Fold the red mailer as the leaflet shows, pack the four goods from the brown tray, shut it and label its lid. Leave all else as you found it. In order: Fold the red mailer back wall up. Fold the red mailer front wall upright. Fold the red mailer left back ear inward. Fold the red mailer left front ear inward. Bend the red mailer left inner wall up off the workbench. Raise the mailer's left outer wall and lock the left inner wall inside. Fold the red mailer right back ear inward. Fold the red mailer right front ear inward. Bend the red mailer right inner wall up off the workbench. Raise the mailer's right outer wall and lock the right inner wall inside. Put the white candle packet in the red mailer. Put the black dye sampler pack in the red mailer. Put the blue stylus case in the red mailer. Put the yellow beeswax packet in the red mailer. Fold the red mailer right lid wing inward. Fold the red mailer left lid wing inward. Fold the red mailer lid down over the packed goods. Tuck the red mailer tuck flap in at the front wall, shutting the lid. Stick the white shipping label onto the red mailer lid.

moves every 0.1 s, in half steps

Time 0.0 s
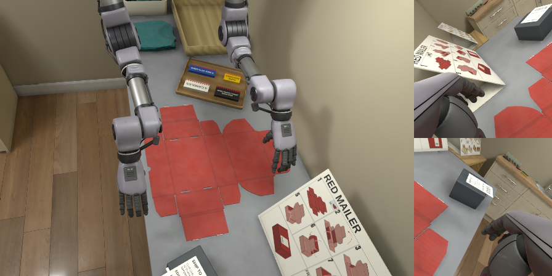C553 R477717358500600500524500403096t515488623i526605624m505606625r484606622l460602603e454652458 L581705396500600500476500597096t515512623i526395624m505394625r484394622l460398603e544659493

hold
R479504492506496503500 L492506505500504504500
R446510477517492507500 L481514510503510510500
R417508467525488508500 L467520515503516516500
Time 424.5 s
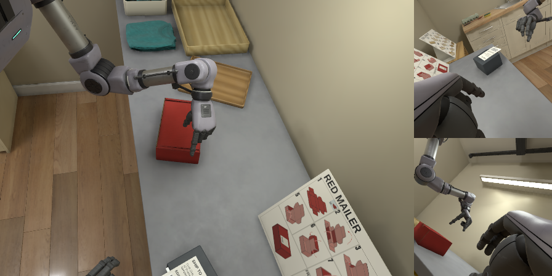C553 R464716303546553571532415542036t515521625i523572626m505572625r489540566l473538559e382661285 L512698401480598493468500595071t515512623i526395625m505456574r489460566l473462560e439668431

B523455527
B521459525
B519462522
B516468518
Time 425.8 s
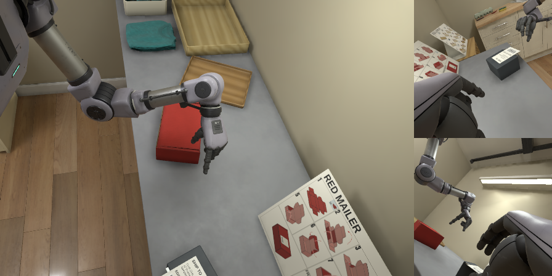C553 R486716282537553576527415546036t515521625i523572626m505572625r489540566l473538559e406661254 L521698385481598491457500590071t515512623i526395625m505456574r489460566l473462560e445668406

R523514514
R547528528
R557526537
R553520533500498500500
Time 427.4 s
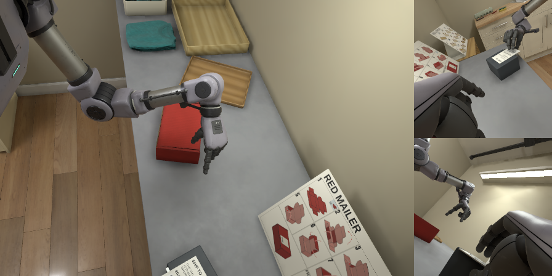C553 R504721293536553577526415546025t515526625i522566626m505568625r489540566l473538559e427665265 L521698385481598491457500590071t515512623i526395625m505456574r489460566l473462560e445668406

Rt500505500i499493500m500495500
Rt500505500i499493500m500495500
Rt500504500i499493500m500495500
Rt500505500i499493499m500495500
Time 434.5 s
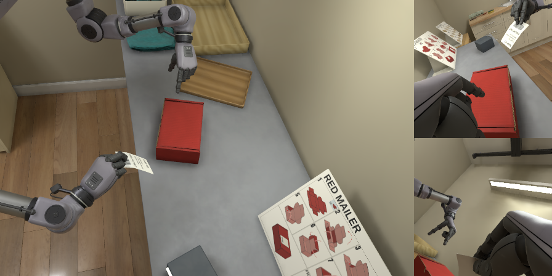C553 R462694374549549572532413538000t515539624i521550625m505551623r488543556l472540551e363656338 L496698468479597491461500592071t515512623i526395625m505456574r489460566l473462560e421667494

R515502535514532495500 L515506491499494508500
R515502537512532495500 L517504488499496508500
R518502541512532497500 L519506488497496508500
R522504544512532497500 L521506488497494508500
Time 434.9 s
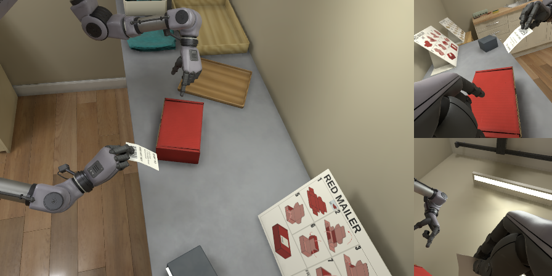C553 R467694383568541561537409519000t515539624i521550625m505551623r488543556l472540551e356660346 L500700465472595488457498590071t515512623i526395625m505456574r489460566l473462560e426665493

R525506552512532497500 L521508488497492508500
R531504561512530497500 L523508486497492510500
R538506569512528495500 L527508484497492512500
R545508576510524495500 L531508483497490512500
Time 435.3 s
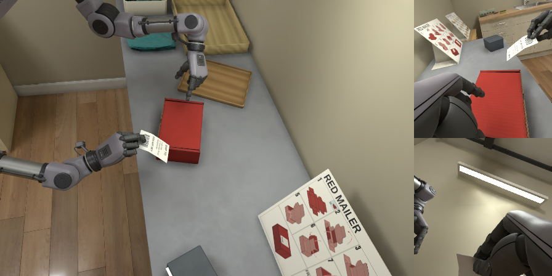C553 R475695396582533547537407502000t515539624i521550625m505551623r488543556l472540551e354670363 L505701461464592484452496588071t515512623i526395625m505456574r489460566l473462560e432661493

R545508578506516499500 L531510483495490512500
R547508576502508500500t502511497i500496499 L528510481495490512500
R549512578 L528510481497490512500
R549516576 L527508486497492510500
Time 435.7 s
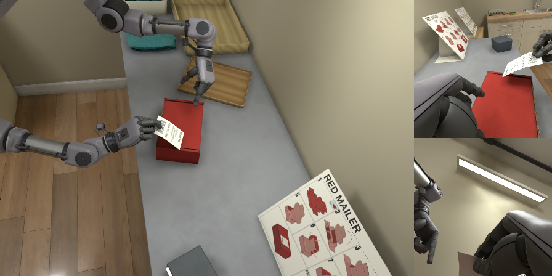C553 R484697411584532543536407499000t515540624i521551626m505551623r488543556l472540551e361676384 L510703458457588479447494584071t515512623i526395625m505456574r489460566l473462560e440654492

R547520574t502509497i499493498 L525508486497492510500
R547522574 L525508486497492510500
R544520568 L523506486497492508500
R526512542 L513504493
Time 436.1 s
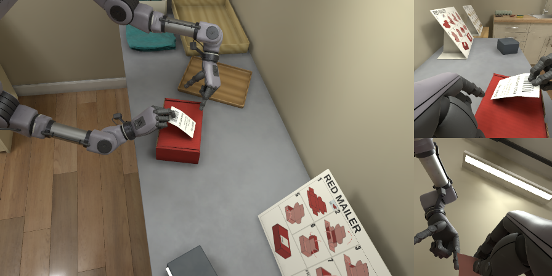C553 R495702427584532543536407499000t515539624i521550626m505551623r488543556l472540551e373677398 L516705455452584475443492581071t515512623i526395625m505456574r489460566l473462560e449645492

R507506515 L504502498
L498502498500500500500
hold
hold
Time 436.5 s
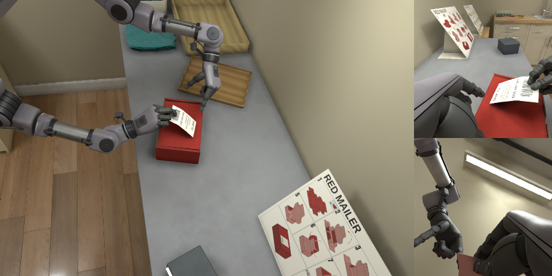C553 R496702430584532543536407499000t515539624i521550626m505551623r488543556l472540551e375677400 L516705454451584474442491581071t515512623i526395625m505456574r489460566l473462560e449644492

hold
L500500500
R500500498
R500500496
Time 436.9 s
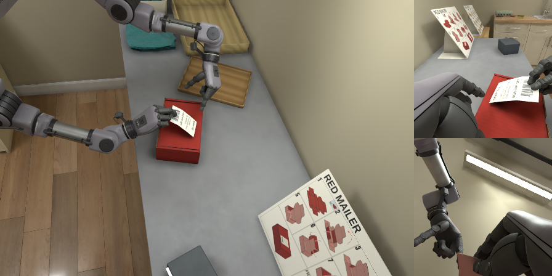C553 R496702429584532543536407499000t515539624i521550626m505551623r488543556l472540551e375677399 L516705454451584474442491581071t515512623i526395625m505456574r489460566l473462560e449644492

hold
hold
hold
R504502496500494500500 L495502490504494498500
R507502493500490502500 L490504481508488495500
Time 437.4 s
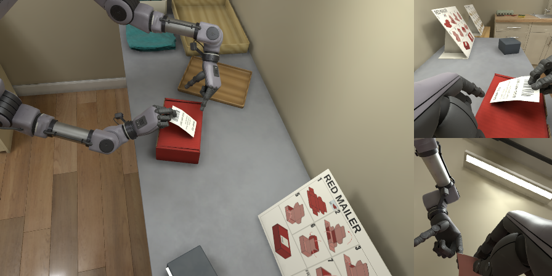C553 R496702429584532544536407499000t515539624i521550626m505551623r488543556l472540551e375677398 L516705454452584474442491581071t515512623i526395625m505456574r489460566l473462560e448646491

R507504491500490502500 L486508473508488495500
R506504495500492500500 L488508477506490495500
R502508500 L490508477504494498500
R496514500500498500500 L488512477
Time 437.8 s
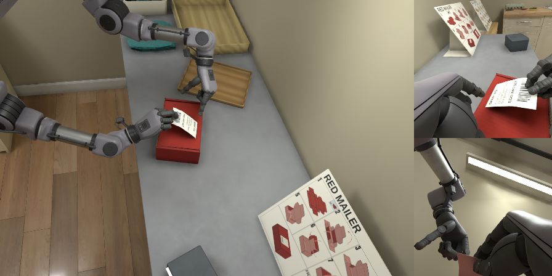C553 R497704428581533549537407502000t515539624i521550626m505551623r488543556l472540551e378677396 L513707448457587475435489575071t515512623i526395625m505456574r489460566l473462560e440652486

R490520501 L488512477
R488524499 L490512477
R486524499 L492514477
R490522499 L492516479
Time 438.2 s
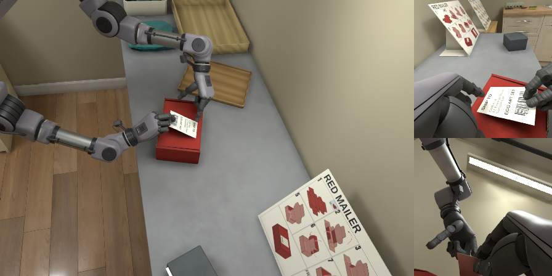C553 R494709428580533550537407502000t515539624i521550626m505551623r488543556l472540551e378677395 L511710443457587475435489575071t515512623i526395625m505456574r489460566l473462560e439653483

R492522501 L493518485
R492522503 L493520489
R494514501 L493522493
L496524498
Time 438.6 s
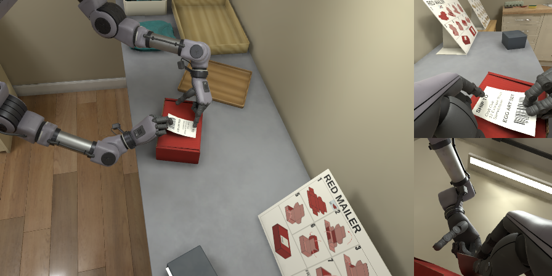C553 R493713428580533550537407502000t515539624i521550626m505551623r488543556l472540551e380677395 L510713441457587475435489575071t515512623i526395625m505456574r489460566l473462560e438653482

L496526500
L498524502
L498514500
Rt502511496i500495498
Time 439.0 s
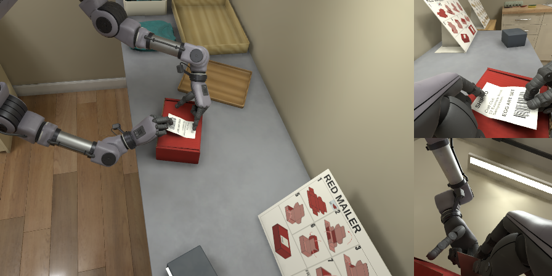C553 R493713428580533550537407502000t515539624i521550626m505550623r488543556l472540551e380677394 L509718440458587474435490575072t515512623i526395624m505456574r489460566l473462560e439652482

hold
hold
Rt501509497i500497499m500498499
R498498500t500503499i500499500m500499500
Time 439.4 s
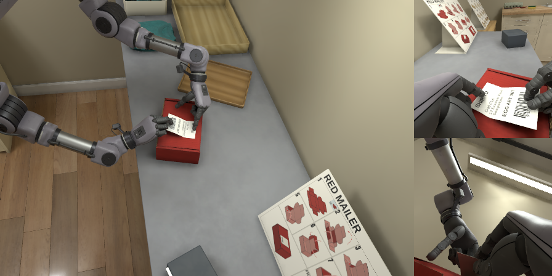C553 R493713428580533550537407502000t515539624i521550625m505550622r488543556l472540551e380677395 L509718440458587474435491575072t515512623i526395624m505456574r489460566l473462560e439653482

Rt500499500i500501500m500501500
hold
Ri500501501m500502500
R496500500t501500500i500503501 Li500501500
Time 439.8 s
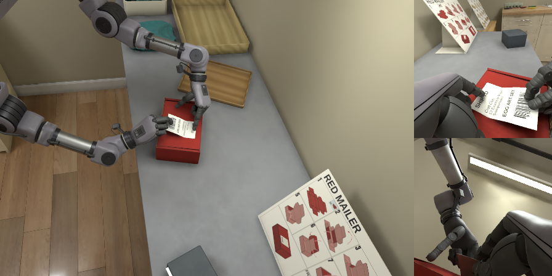C553 R493712428580533550537407502000t515536625i521549625m505551622r488543556l472540551e379677395 L509718440458587474435491575072t515512623i526395625m505456574r489460566l473462560e439653482

R486500501t501498499i500505501m500503500
R474502502t501494499i501508500m500508501r500499503l500499502
R462504503t501490499i501513501m500512502r500499505l500499504 L494508503
R456502502t501488500i501513500m500512502r500499505l500499504
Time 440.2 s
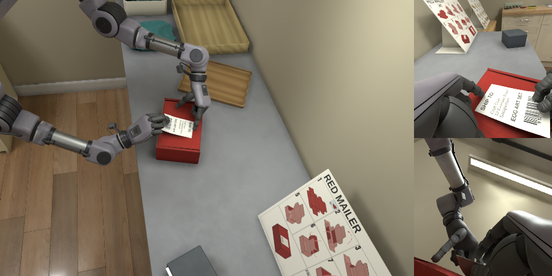C553 R489713429580533550537407502008t515532624i521556626m505557623r488542557l472540552e375677395 L510718440458587474435491575072t515512623i526394624m505456574r489460566l473462560e439653483

R453496492t500490500r500499505l500499505 Li500502501
R446492481t500493500i500503499m500502501r500499505 L494504501502500504500
R447482465r500499504l500499503 L486490497501504506500
R450472452t500499500r500499503l500499502 L477478494499508506500
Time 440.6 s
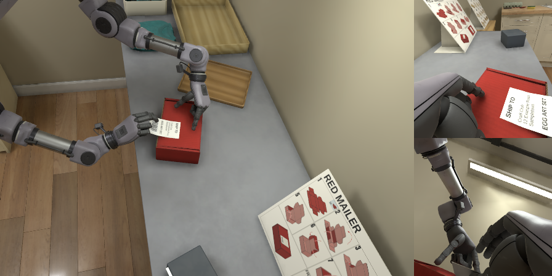C553 R478711426580533550537407502030t515521624i522566626m505566625r489541564l473538558e362677392 L509718440457586474435490575072t515512623i526394624m505456574r489460566l473462560e438653482

R455464444t500501500 L477496494497508506500
R459462439t500503500m500501500 L482524500496508504500i500499500
R463462439t500503501 L488524503
R469464442t500503501 L496506502500502502500
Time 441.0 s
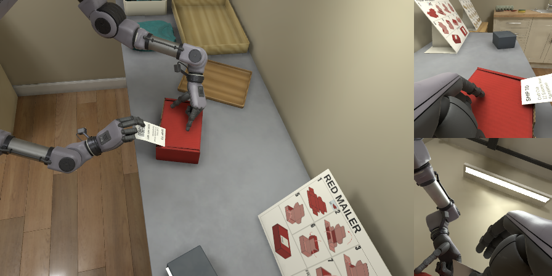C553 R469704413580533550537407502029t515522624i522566626m505566625r489540566l473538559e350673380 L504718440453584474440490579071t515512623i526395625m505456574r489460566l473462560e438654483

R481478466t500503501 L488490503500504504500
R493494491t499503500 L478478506498506504500
L478496506496508502500
L482524504496508502500
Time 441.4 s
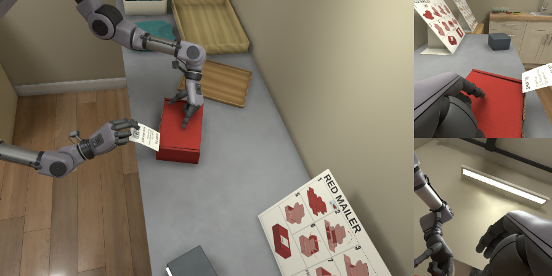C553 R465700407580533550537407502026t515525625i522566626m505566625r489540566l473538559e347671375 L501716441450583475443491582071t515512623i526396625m505456574r489460566l473462560e435656483

Rt500501500 L490524501
L496506502500502500500
L486490503500506502500
L476478504496508504500
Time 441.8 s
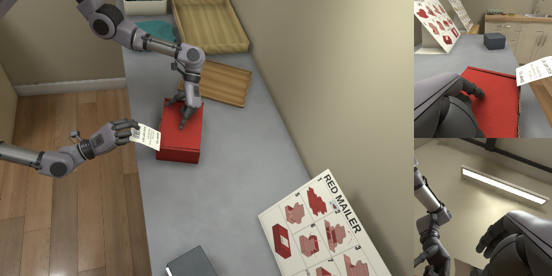C553 R465700407580533550537407502025t515526625i522566626m505566625r489540566l473538559e348671375 L499718441449582475446492584071t515512623i526395625m505456574r489460566l473462560e435656484

Rt500500499 L474496502496508504500
L480524504498508502500
L490522501498506502500
L496504500
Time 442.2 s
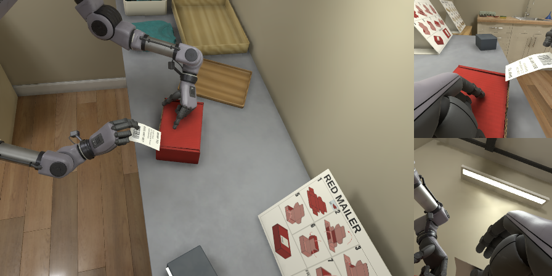C553 R465700407580533550537407502025t515526624i522566626m505566625r489540566l473538559e348671375 L494719442446580476452493587071t515512623i526396625m505456574r489460566l473462560e434657485

Rt501499500 L488488501500502502500
L478474502
L476494502500504502500
Rt500500501 L480524502
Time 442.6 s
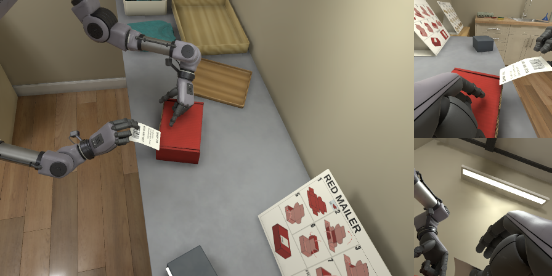C553 R465700407580533550537407502026t516525624i522566626m505566625r489540566l473538559e348671375 L490717442444580477453493588071t515512623i526396625m505456574r489460566l473462560e430660484

L490524501498502502500
L496506502
L500484504
L501462510502500500500
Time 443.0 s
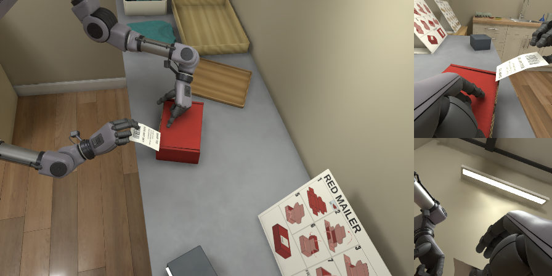C553 R465700407580533550537407502025t515525625i522566626m505566625r489540566l473538559e348671375 L489718443443579477454493589071t515512623i526396625m505456574r489460566l473462560e430660485

Rt499500500 L506442528502498498500
L508434545500496498500
L509436561498494498500
L512444571498492496500
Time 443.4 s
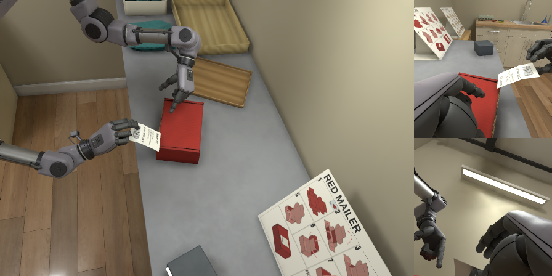C553 R465700407580533550537407502025t515525625i522566626m505566625r489540566l473538559e348671375 L491705451446580475451494587071t515512623i526396625m505456574r489460566l473462560e427663489

L513450577500492496500
L510454573500492496500
Rt500500499 L506472546
L501492514
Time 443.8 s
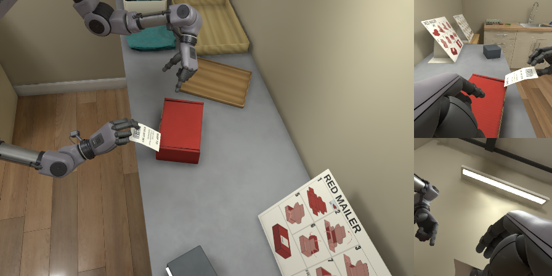C553 R465700408580533550537407502025t515525625i522566626m505566625r489540566l473538559e348671375 L493696465450582472446496584071t515512623i526396625m505456574r489460566l473462560e426666500

hold
hold
hold
hold
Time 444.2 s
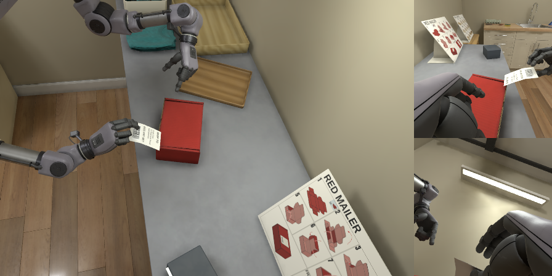C553 R465700407580533550537407502025t515525624i522566626m505566625r489540566l473538559e348671375 L493696465450582472447496584071t515512623i526396625m505456574r489460566l473462560e426665501

hold
Rt501500501 L502502498
hold
hold
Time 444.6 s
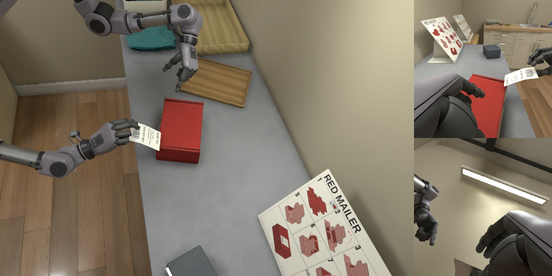C553 R465700407580533550537407502026t515525624i522566626m505566625r489540566l473538559e348671375 L493696465450582472447496584071t515512623i526396625m505456574r489460566l473462560e427665500

hold
hold
hold
hold
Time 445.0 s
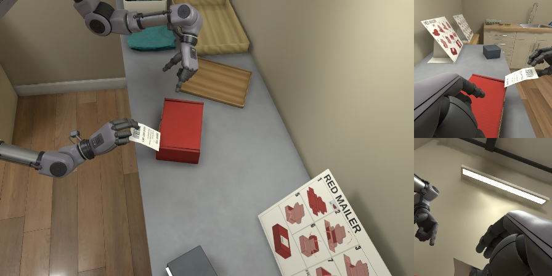C553 R465700407580533550537407502025t516525625i522566626m505566625r489540566l473538559e348671375 L493696465450582472447496584071t515512623i526396625m505456574r489460566l473462560e427665500

R525496516498504500500t499500500 L519512492507500493500
R551492534496506500500 L541524484515502489500
R564488543496506500500 L552526479519502486500
R560492541496506500500 L548524480517502486500
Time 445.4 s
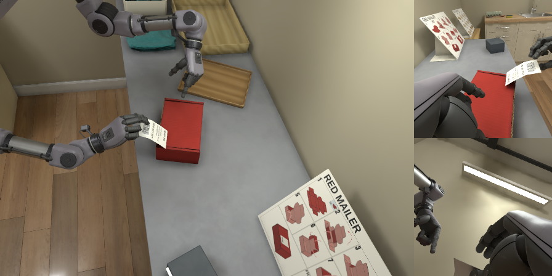C553 R472699412582533547537407502025t515525625i522566626m505566625r489540566l473538559e353674383 L499700463454586478447493585071t515512623i526396625m505456574r489460566l473462560e431662495

R556496539496506500500 L540526476513500489500
R553498535496504500500 L534522477509500491500
R549500530 L526516478506498495500
R542502524 L518510480504496498500
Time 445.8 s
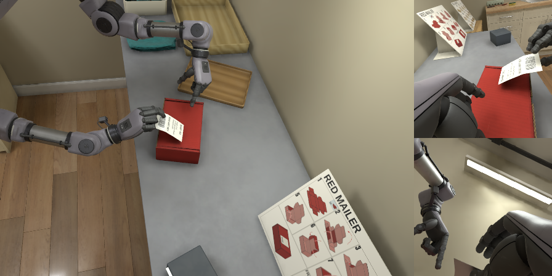C553 R486698421583535543537407503026t515525625i522566626m505566625r489540566l473538559e363677393 L509705458460591486446489584071t515512623i526396625m505456574r489460566l473462560e437656489

R538504523t500499500 L514508481502496498500
R536508523t500499499 L514508481500496498500
R536512523 L514510481500494500500
R534514521 L512510477498494500500
